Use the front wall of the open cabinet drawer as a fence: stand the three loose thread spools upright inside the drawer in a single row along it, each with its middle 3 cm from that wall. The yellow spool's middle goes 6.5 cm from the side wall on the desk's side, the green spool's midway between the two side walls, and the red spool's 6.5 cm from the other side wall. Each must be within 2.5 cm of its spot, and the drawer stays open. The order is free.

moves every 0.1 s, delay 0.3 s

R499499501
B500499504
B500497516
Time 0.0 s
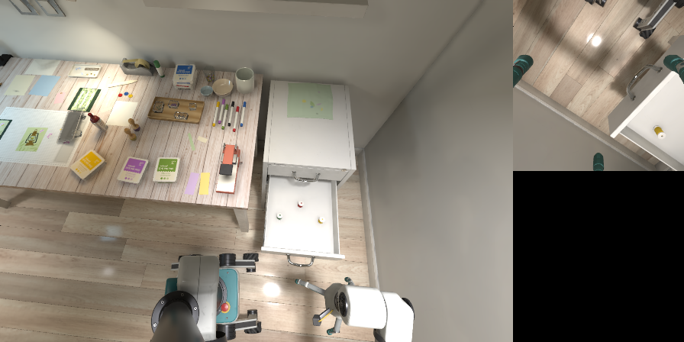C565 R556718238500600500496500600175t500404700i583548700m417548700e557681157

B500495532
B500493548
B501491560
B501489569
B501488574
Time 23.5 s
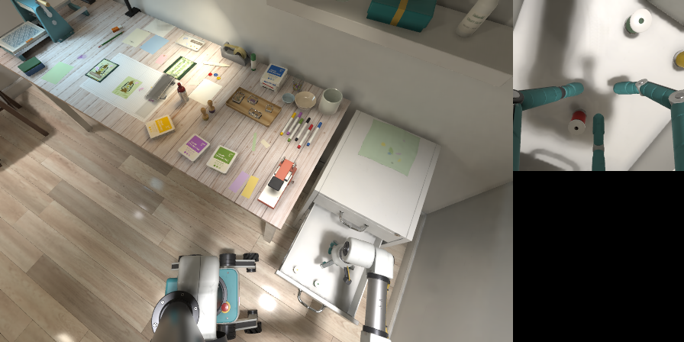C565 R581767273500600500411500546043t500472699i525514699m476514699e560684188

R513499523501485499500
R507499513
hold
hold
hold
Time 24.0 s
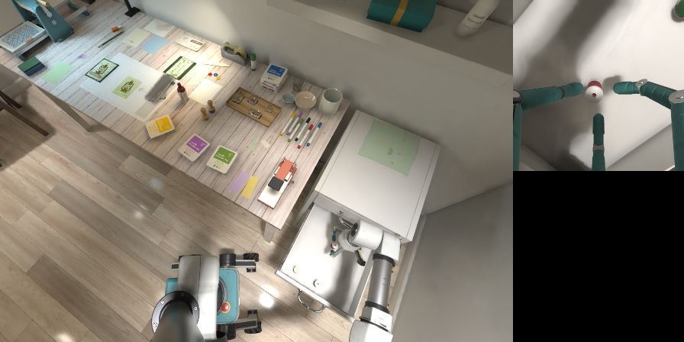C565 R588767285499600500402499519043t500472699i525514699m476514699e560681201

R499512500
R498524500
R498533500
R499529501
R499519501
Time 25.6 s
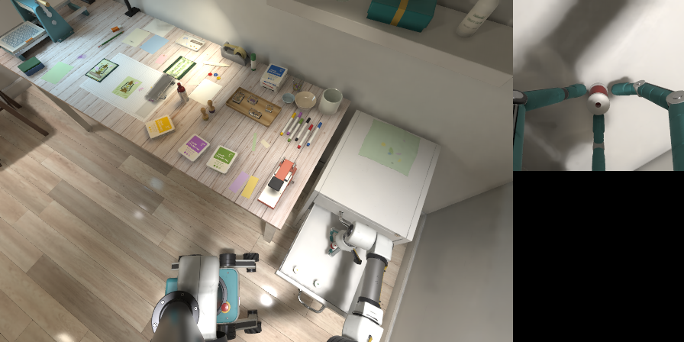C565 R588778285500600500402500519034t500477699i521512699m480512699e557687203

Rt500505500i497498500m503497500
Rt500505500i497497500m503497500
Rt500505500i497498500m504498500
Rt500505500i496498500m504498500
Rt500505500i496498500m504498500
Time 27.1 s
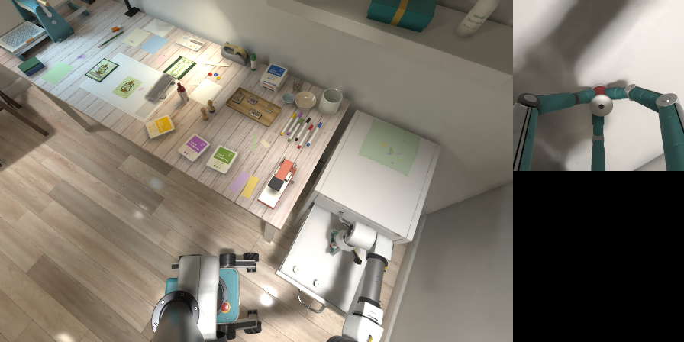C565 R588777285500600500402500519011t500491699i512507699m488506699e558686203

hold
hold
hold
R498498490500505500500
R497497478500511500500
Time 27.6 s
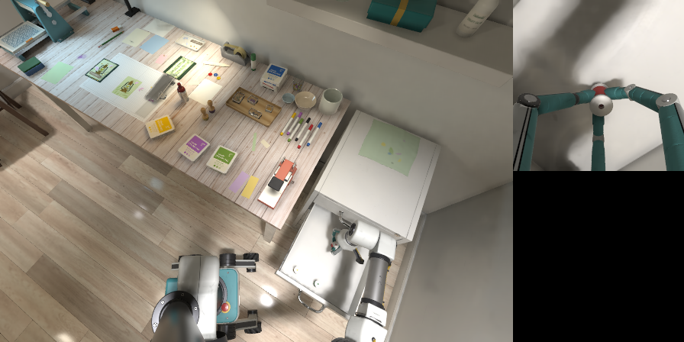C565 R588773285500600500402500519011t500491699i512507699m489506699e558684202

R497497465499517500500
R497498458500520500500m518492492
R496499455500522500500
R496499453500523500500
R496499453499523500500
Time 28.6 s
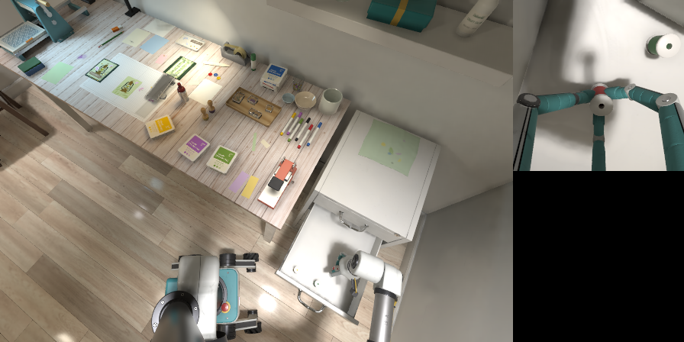C565 R587772257500600500423500563011t500491699i512507699m489507699e559686172

R497503458499521500500
R497508463499518500500
R497513474499513501500
R498515486
R498511495500503500500
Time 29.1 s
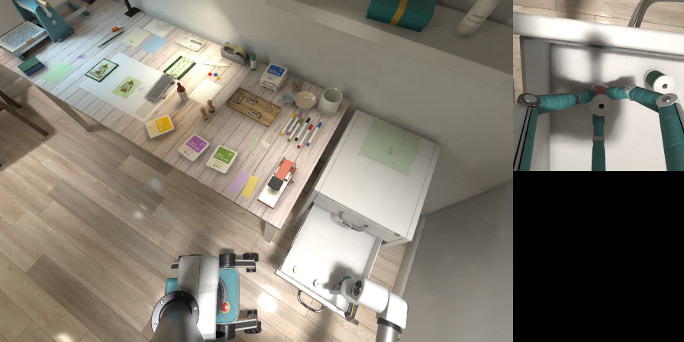C565 R585774237500600500448500585011t500491699i512507699m489507699e555686156

R499506499
hold
hold
Rt500508497i487494495m513494495
Rt500503499i495498498m505498498
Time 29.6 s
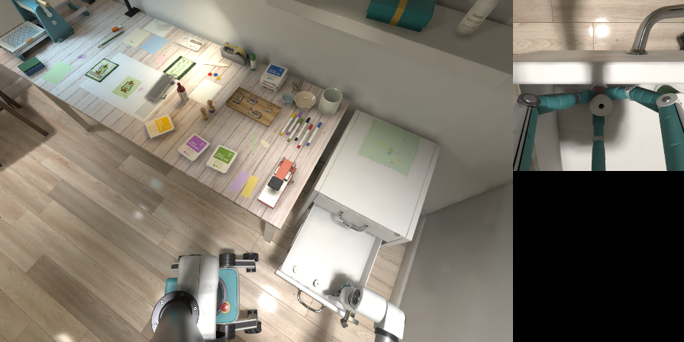C565 R585778235500600500451500587011t500491699i512507699m489507699e553688153

Rt500499500i501500500m499500500
Rt500499500i501500500m499500500
Rt500498500i501501500m499501500
Rt500498500i502501500m499501500
Rt500493500i505503500m495503500
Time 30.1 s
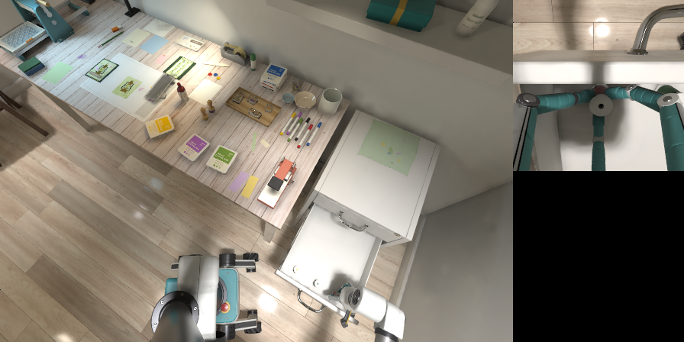C565 R585778235500600500451500587015t500489699i513508699m487507699e553688153

Rt500487500i509505500m490505500
Rt500486500i510505500m490506500
Ri506503500
hold
hold
R499497500
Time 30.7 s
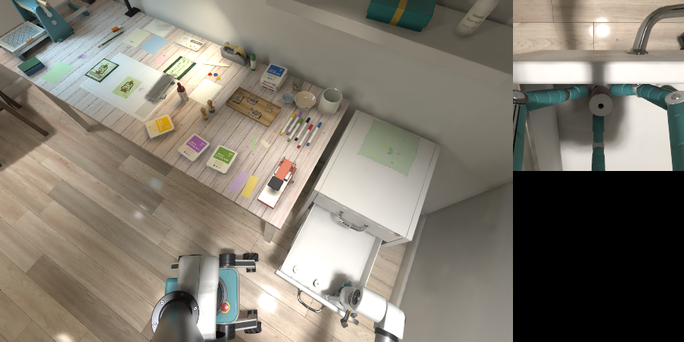C565 R585778235500600500451500587041t500474699i524513699m477513699e553688153

R499489500
R500479500
R500465501
R499455501
R498447503
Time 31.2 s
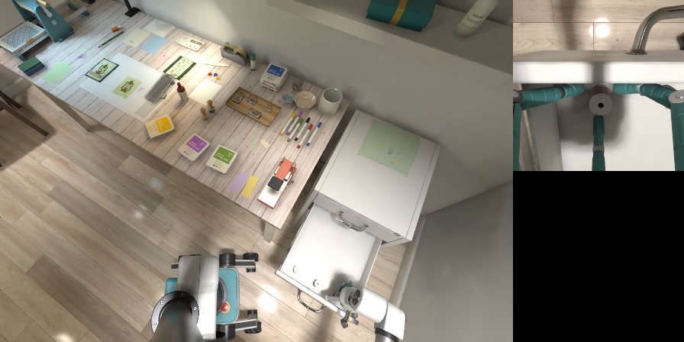C565 R585775235500600500451500587044t500472699i525514699m475514699e553687152

R497445505
R496447510
R495455514
R493469521
R492484525e509493520
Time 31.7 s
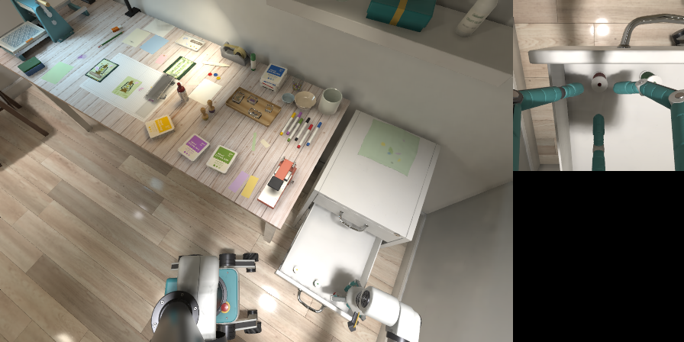C565 R584755236500600500451500587044t500472699i525514699m475514699e556679151

R493494520
hold
hold
hold
hold
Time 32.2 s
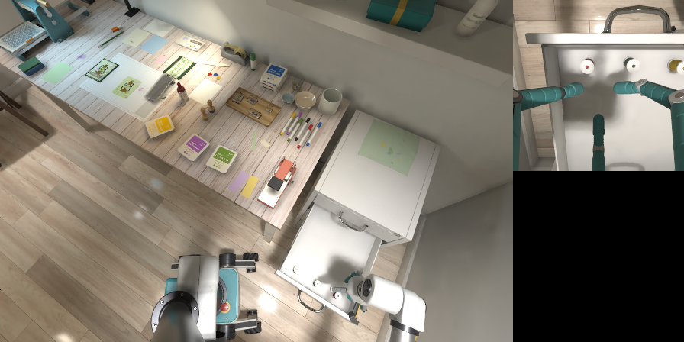C565 R582747243500600500451500587044t500472699i525514699m475514699e559675157

hold
hold
hold
hold
hold
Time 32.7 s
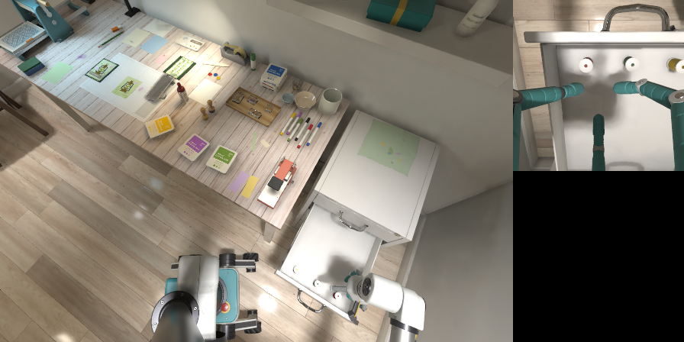C565 R582747243500600500451500587044t500472699i525514699m475514699e559675157

hold
hold
hold
hold
hold
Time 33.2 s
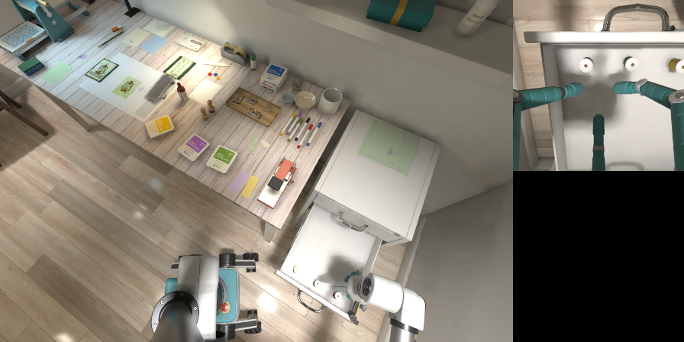C565 R582747243500600500451500587044t500472699i525514699m475514699e559675157

done
